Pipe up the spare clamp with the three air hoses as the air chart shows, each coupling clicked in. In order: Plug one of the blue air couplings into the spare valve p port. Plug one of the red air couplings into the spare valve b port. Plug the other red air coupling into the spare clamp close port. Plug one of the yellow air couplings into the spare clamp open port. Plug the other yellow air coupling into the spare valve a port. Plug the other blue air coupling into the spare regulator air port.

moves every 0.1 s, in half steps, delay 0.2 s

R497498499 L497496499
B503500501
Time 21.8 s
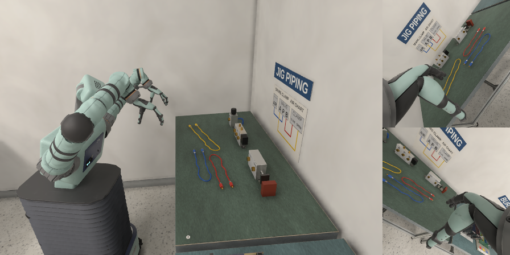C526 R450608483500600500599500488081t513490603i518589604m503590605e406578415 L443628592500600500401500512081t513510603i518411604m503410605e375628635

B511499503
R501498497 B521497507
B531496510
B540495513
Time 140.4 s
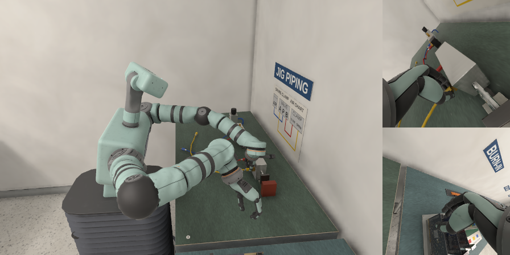C526 R535643386500600500574500433025t513520605i517558605m503558605e465590349 L563683494500600499509499400009t511471604i516450605m503450604e507616513

L492496501t501501500i500498500m500498500
L486496502t501502500i500498500m500497500
L464496503500504500500t500503500i500497500m500497500
L447496504500506500500
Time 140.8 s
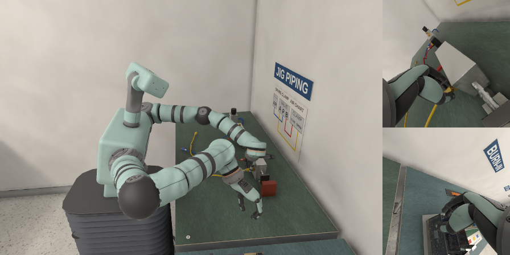C526 R536643386499600500574500433025t513520605i517558605m503558605e465590349 L562683494500600500509500400013t511473604i516448605m503447605e508616513

L460496505500504500500t501502500i501498500
L484496503t501502500
Li501499500
hold
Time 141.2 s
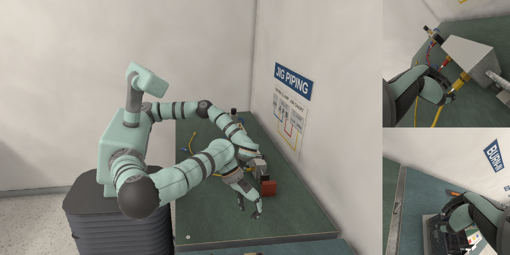C526 R535643386500600500574500433025t513520605i517558605m503558605e464590349 L555683494501600500506500400019t511476604i516445605m503444605e509611521

hold
hold
L497504503
L497510503
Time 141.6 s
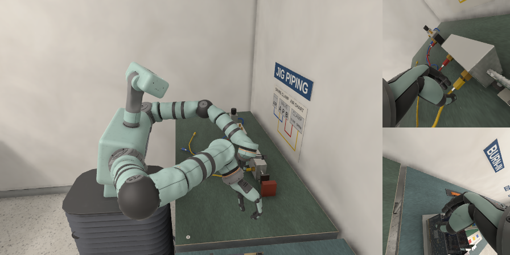C526 R535643386499600500574500433025t513520605i517558605m503558605e464590349 L555683494500600500506500400021t512477604i517444605m503444605e509610521

L496506502
hold
hold
hold
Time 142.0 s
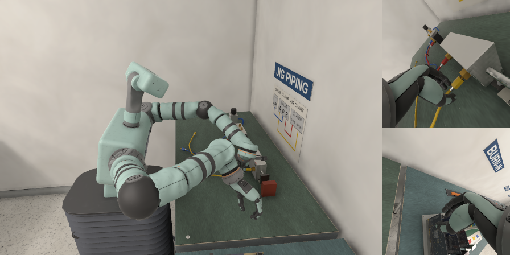C526 R536643386499600500574500433025t513520605i517558605m503558605e464590349 L554684494500600500506500400021t512477604i517444605m503444605e509612520

Lt501496500i500505500m500504500
hold
Lt501496500i500506500m500504500
Lt500497500i500506499m500505500
Lt500497501i500506500
Lt500497500i500505500m500505500
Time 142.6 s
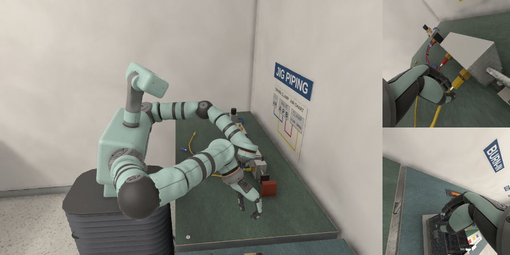C526 R535643386500600500574500433025t513520605i517558605m503558605e464590349 L554684494500600500506500400013t513474604i517449606m503448605e509612520

Lt500496500i500505500m500505500
Lt500495500i500506499m500505500
Lt500495500i500504500m500505500
Lt500494500i500501500m500505500
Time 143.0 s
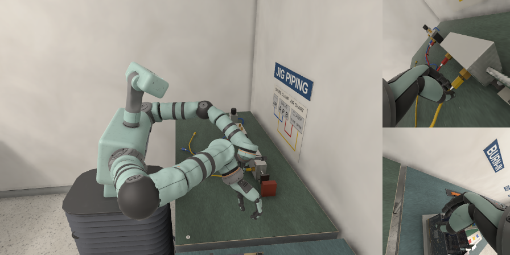C526 R535643386500600500574500433025t513520605i517558605m503558605e464590349 L554684494500600500506500400004t513471605i517455606m503454605e509612520

Lt500498499m501506499
Lt501490497i500508498m501504498
Lt502479492i499515494m501508496
hold
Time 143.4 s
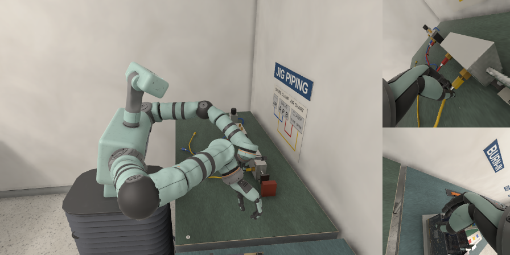C526 R535643386500600500574500433025t513520605i517558605m503558605e464590349 L554684494500600500506500400003t512470606i518454606m503456607e509612520

L499496503
L501494502t503477491i495515494m501509496
L505494502t503474489i494516493m501510495
L512494501t504471486i494519490m501511494
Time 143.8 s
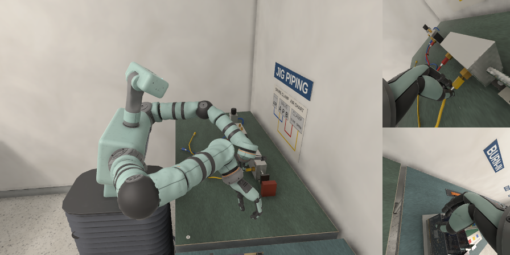C526 R535643386500600500574500433025t513520605i517558605m503558605e464590349 L554684494500600500506500400000t512468605i522457606m503457606e509612521

L519494503t505468484i497522489m501512493
L524494505t506466481i497524487m502513492
L527496507t506465480i496525486m501514492
L526498508
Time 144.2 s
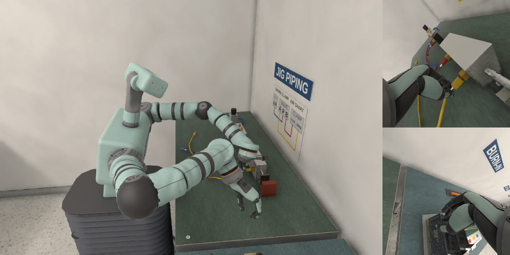C526 R535643386500600500574500433025t513520605i517558605m503558605e464590349 L555684494499600500506500400000t511467605i518457606m504458606e508612519

L515500504
L503498503
L497498503
L492498501
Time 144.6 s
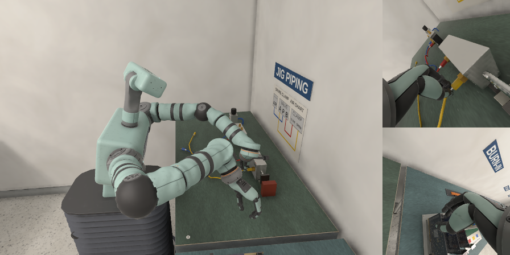C526 R535643386500600500575500433025t513520605i517558605m503558605e465590350 L556684494499600500506500400000t510465604i518457606m503458606e508614518

L489496500
hold
L492496501
hold
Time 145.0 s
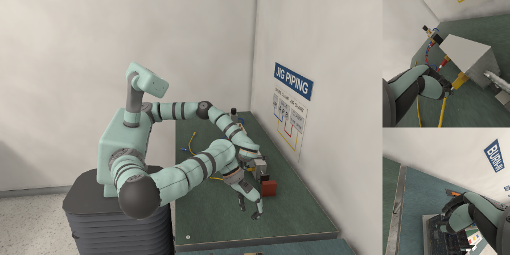C526 R536643386499600500574501433025t513520605i517558605m503558605e465590349 L556684494500600500506500400000t511465604i518458606m503457606e509612520

hold
hold
hold
hold
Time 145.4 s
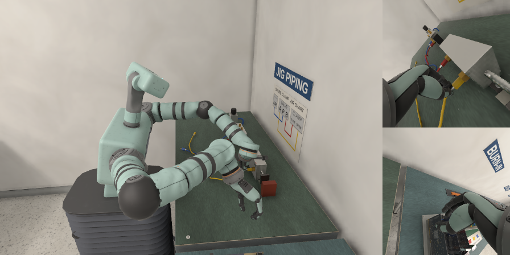C526 R536643386499600500574500433025t513520605i517558605m503558605e464590349 L556684494500600500506500400000t511465604i518458605m503457606e509611520

hold
hold
hold
hold
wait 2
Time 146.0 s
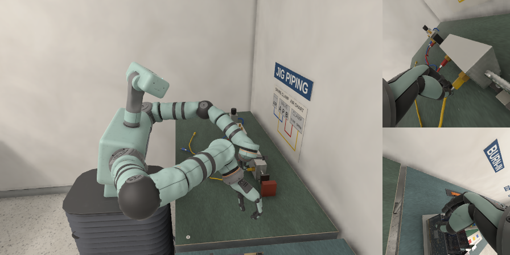C526 R536643386499600500574500433025t513520605i517558605m503558605e464590349 L556684494500600500506500400000t511465604i518458605m503457606e509611520

hold
hold
hold
hold
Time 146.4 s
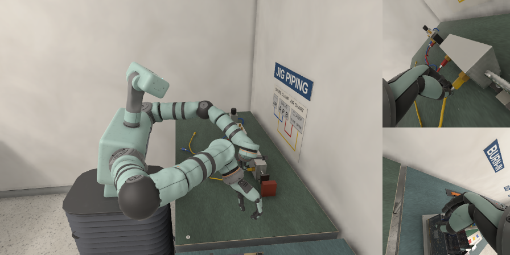C526 R536643386499600500574500433025t513520605i517558605m503558605e464590349 L556684494500600500506500400000t511465604i518458605m503457606e509611520

hold
hold
hold
hold
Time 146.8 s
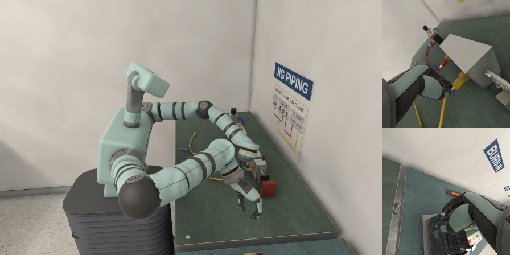C526 R536643386499600500574500433025t513520605i517558605m503558605e464590349 L556684494500600500506500400000t511465604i518458605m503457606e509611520

hold
hold
hold
hold
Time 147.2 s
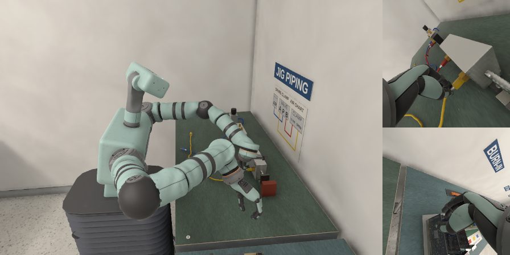C526 R536643386499600500574500433025t513520605i517558605m503558605e464590349 L556684494500600500506500400000t511465604i518458605m503457606e509611520

hold
L496498500t506471484i497521489m501511493
L498498501t504487493i499507496m501501497
L496496502t502507500i500490500m500489499
L497492503t501515501i501484500m498485500
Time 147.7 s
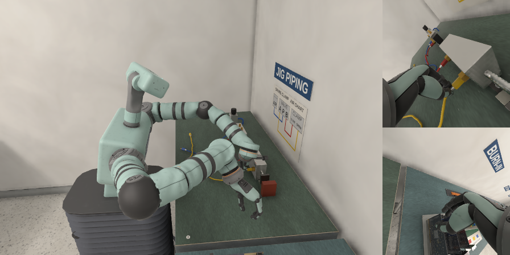C526 R535643386500600500574500433025t513520605i517558605m503558605e464590349 L556684494500600500506500400000t511465604i518458606m505457606e509611520

L494472505t501516501i500485499m499486500
L485450511500498500500i499490499m499492500
L474436529500492500500t500504500i499497500m500498500e498458540
L465432553500486500500i499500500
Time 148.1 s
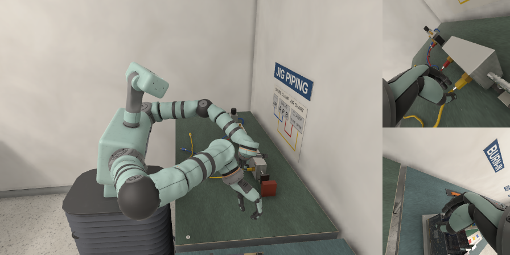C526 R536643386499600500574500433025t513520605i517558605m503558605e464590349 L555680495500600500506500400023t513478605i519443605m503442605e508610521

L457446580500482500500t500499500
L450462599501478502500t500499500i500501500
L446478610501474502500
L445492612501470502500
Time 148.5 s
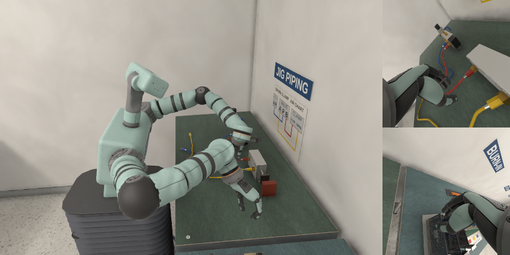C526 R535643386499600500574500433025t513520605i517558605m503558605e464590349 L547668508501600500517499402026t513480605i518441605m503442605e507598535

L445498612501468502500
L446498614501466502500
L444498615501464502500
L443500613501464502500
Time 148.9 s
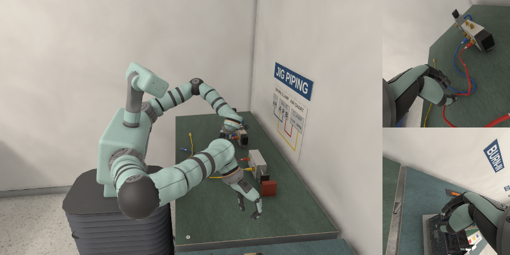C526 R535643386499600500574500433025t513520605i517558605m503558605e464590349 L536666532501600500539499408025t513480605i518442605m503442605e500594558

L443500613501464502500
L445498612501462502500
L445498612501462502500
L445500612501464502500
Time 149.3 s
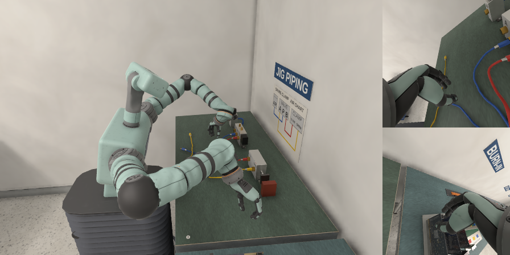C526 R535643386500600500574500433025t513520605i517558605m503558605e464590349 L524666557501600499562499422025t513480605i518442605m503442605e487593578

L443500613501466502500
L443498613501468502500
L445498612503468501500
L444500610503470501500
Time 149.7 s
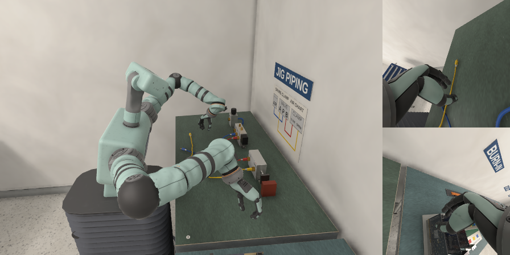C526 R535643387500600500574500433025t513520605i517558605m503558605e464590349 L512666582500600499581499441025t513480605i518442605m503442605e471594592

L448502609502474499500
L451504601502480499500
L456508588503484501500
L464510571503488501500
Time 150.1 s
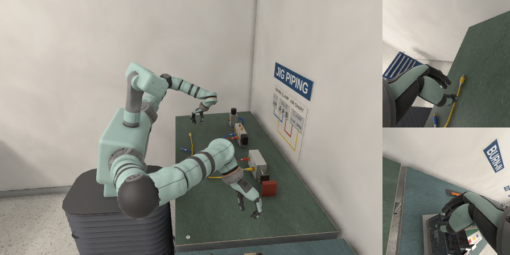C526 R535643387500600500574500433025t513520605i517558605m503558605e464590349 L501667606501600499591499460025t513480605i518442605m503442605e455596600

L479506540
L490500513
hold
hold
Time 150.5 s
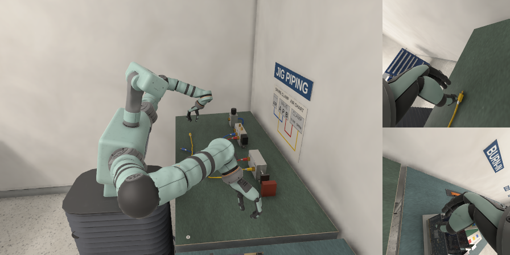C526 R535643387500600500574500433025t513520605i517558605m503558605e465590349 L494669618500600499594499466025t513480605i518442605m503442605e449598602

hold
L497496499500498500500
L500498485500494500500
L499500459500488500500
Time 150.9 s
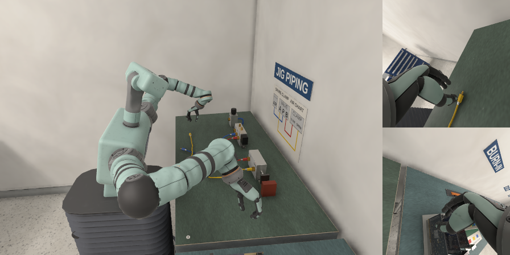C526 R535643387500600500574500433025t513520605i517558605m503558605e465590349 L494669618500600500594500466025t513480605i518442605m503442605e448598602

L502500436500476500500
L506496421500466500500
L507494413498460501500
L509494413498458501500
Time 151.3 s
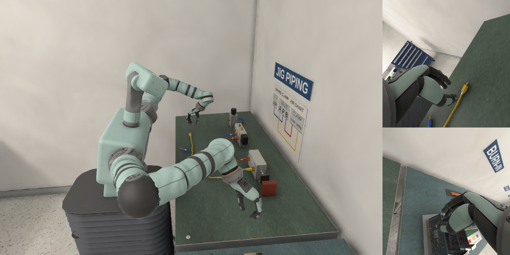C526 R535643387500600500574500433025t513520605i517558605m503558605e465590349 L495670608500600500598500480025t513480605i518442605m503442605e450598602

L510494419498462501500
L507494427498470501500
L504494446498480501500
L500496476
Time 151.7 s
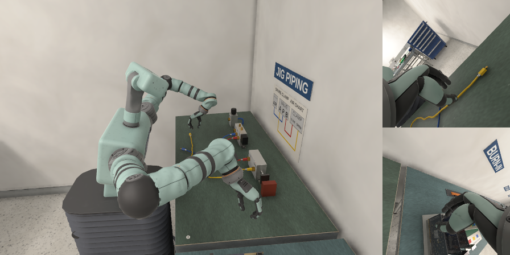C526 R535643387499600500574500433025t513520605i517558605m503558605e465590349 L497669590500600500600500508025t513480605i518442605m503442605e455598601

L499496494499498498500
hold
L498498501
B499504500
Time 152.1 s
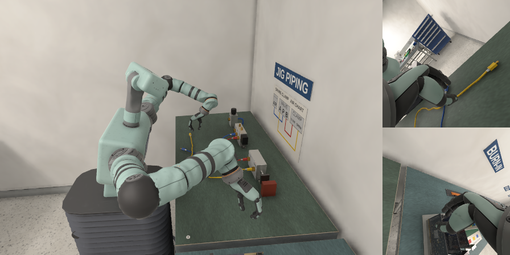C526 R535643387500600500574500433025t513520605i517558605m503558605e465590349 L498669584500600500599500514025t513480605i518442605m503442605e456598601

B495515500
B490529500
B486541500
B484548500
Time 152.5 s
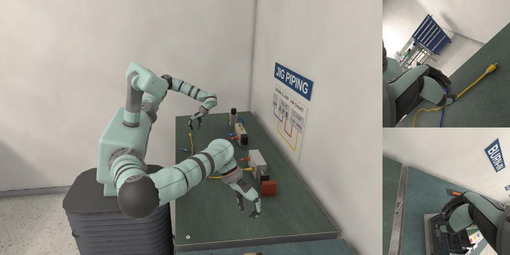C526 R534644389499600501574501433025t513520605i517558605m503558605e463590352 L497669587500600501599500514025t513480605i518442605m503442605e455598603

B485548500
B487541500
B491528500
B495513501
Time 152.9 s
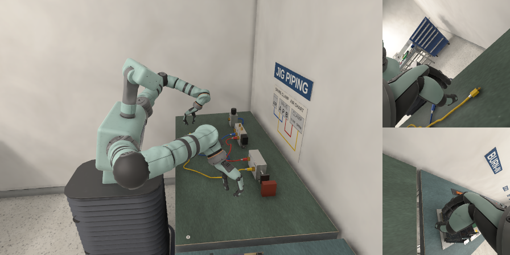C526 R526642412500600499574500433025t513520605i517558605m503558605e456590371 L488670610501600499599500514025t513480605i518442605m503442605e448598623

hold
hold
hold
hold
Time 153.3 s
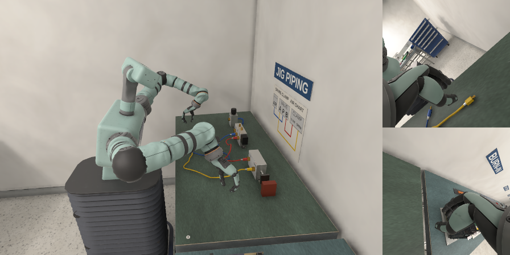C526 R524643416499600500574500433025t513520605i517558605m503558605e453591379 L486669614500600500599500514025t513480605i518442605m503442605e445598630

hold
hold
hold
hold
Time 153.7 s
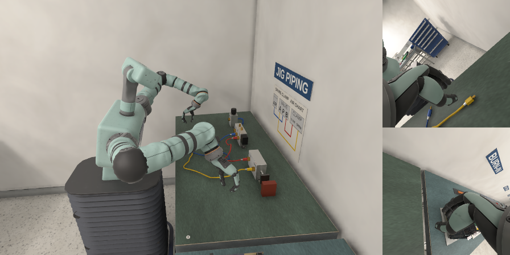C526 R524643417500600500575500433025t513520605i517558605m503558605e453590379 L486669615500600500599500515025t513480605i518442605m503442605e445598630

L500536496501502497500t500501500i500499500m500499500
L502574495502502495500
L502584495502502495500
L502578495500502496500
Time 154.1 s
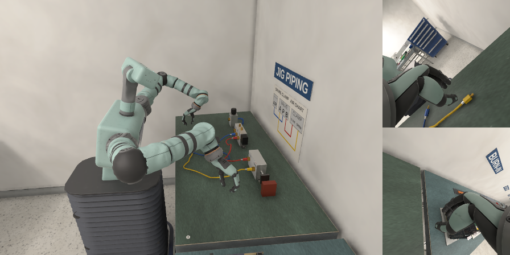C526 R524643416500600500575500433025t513520605i517558605m503558605e453590379 L487675614501600500599499514026t513480605i518442605m503441605e446599630

L498562496500502496500
L497544499
L497522499
hold
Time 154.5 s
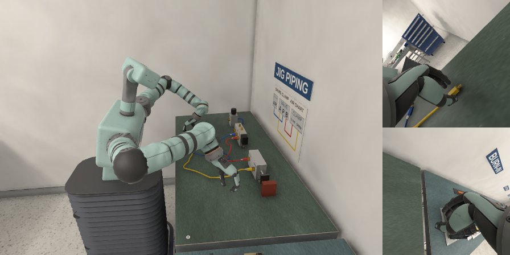C526 R524643416499600500575500433025t513520605i517558605m503558605e453590379 L487692613504600501599496512027t513481605i518441605m503441605e452605629

hold
hold
Lt500494500i500504500m500505500
hold
hold
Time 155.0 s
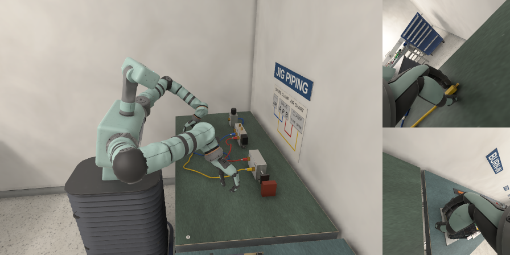C526 R524643416500600500575500433025t513520605i517558605m503558605e453590379 L487693613504600501599496512027t513480605i518441605m503441605e453607629

L500500500t500495500i499505500m500505500
Lt500495500m500505500
Lt500495500i499506500m500505500
Lt500500499i500507500m500500499
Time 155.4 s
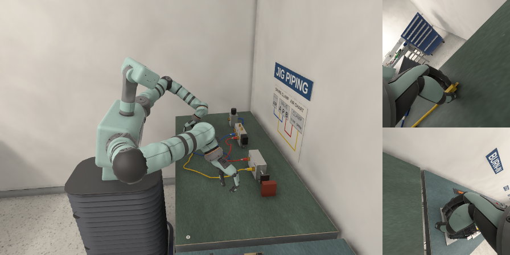C526 R524643416500600500575500433025t513520605i517558605m503558605e453590379 L487693613504600501599496512017t513474605i518443606m503447605e453607629

Li500508499m500499499
Li500510499
Li499511499
Lt500501500i499511498
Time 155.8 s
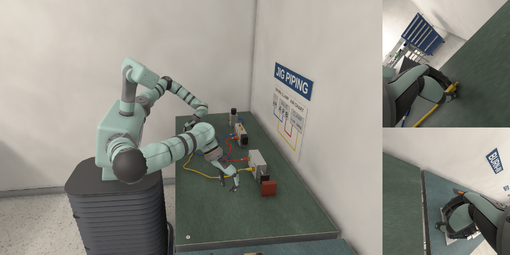C526 R524643416500600500575500433025t513520605i517558605m503558605e454590379 L487693613504600501599496512016t513474604i519444607m503447605e453607629

Li499514498
Lt500495499i499511497m500502500
Lt501487496i499516494m500504498
Lt502481494i498517492m500506498
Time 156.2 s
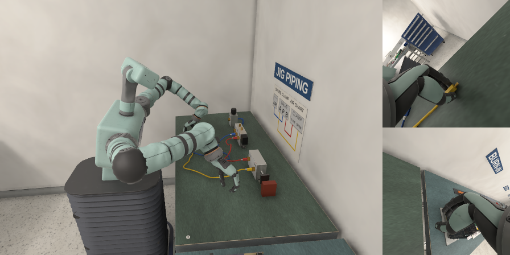C526 R524643416500600500575500433025t513520605i517558605m503558605e454590379 L487693613504600501599496512014t513475604i518449608m503447605e453607629

hold
L500494500t503481494i499515494
L499482498t503481493
L497468499499500503500
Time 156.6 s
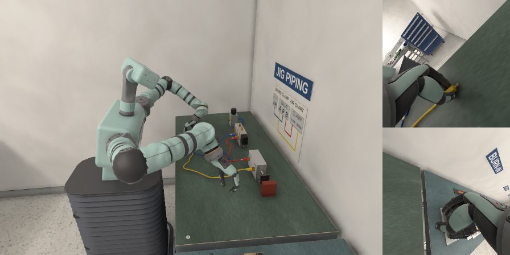C526 R524643416500600500575500433025t513520605i517558605m503558605e453590379 L487693613504600501599496512009t512473604i516453606m503450604e453607629

L497458499499500507500i498514494
L500452500499500507500
L500452500
L497464499
